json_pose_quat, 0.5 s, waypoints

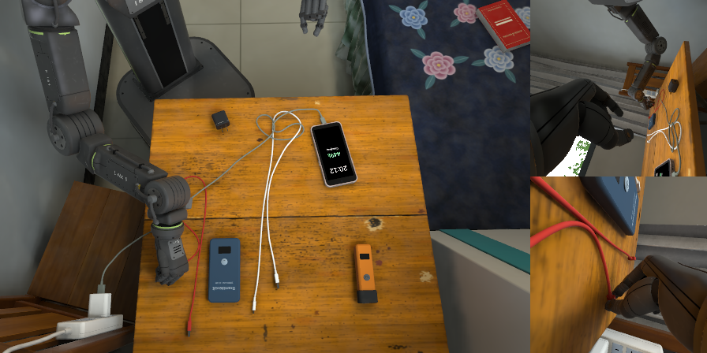R 609 -386 667, 0 -71 -71, 100 0 0, 0, tips 14 29 105, 14 45 106, 5 37 56, -8 35 49, -18 34 45. L 386 217 793, 55 -62 -56, 28 77 -58, 12, tips 13 -22 104, 13 -57 105, 5 -36 62, -8 -34 55, -18 -33 50. Base. Camera 813 -263 1551, -26 21 -94, 63 78 0
{"right": {"position": [0.609, -0.386, 0.667], "rotation": [0.271, 0.654, 0.653, -0.269], "gripper": 0.000, "thumb": [0.014, 0.029, 0.105], "index": [0.014, 0.045, 0.106], "middle": [0.005, 0.037, 0.056], "ring": [-0.008, 0.035, 0.049], "little": [-0.018, 0.034, 0.045]}, "left": {"position": [0.386, 0.217, 0.793], "rotation": [0.327, 0.034, 0.881, -0.340], "gripper": 0.012, "thumb": [0.013, -0.022, 0.104], "index": [0.013, -0.057, 0.105], "middle": [0.005, -0.036, 0.062], "ring": [-0.008, -0.034, 0.055], "little": [-0.018, -0.033, 0.050]}, "base": [0.000, 0.000, 0.000]}

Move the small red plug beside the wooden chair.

{"right": {"rotation": [0.272, 0.651, 0.657, -0.266], "gripper": 0.012, "thumb": [0.014, 0.020, 0.104], "index": [0.013, 0.057, 0.105], "middle": [0.005, 0.036, 0.059], "ring": [-0.008, 0.035, 0.051], "little": [-0.018, 0.033, 0.047]}, "left": {"gripper": 0.013, "middle": [0.005, -0.037, 0.062], "ring": [-0.009, -0.034, 0.055]}}
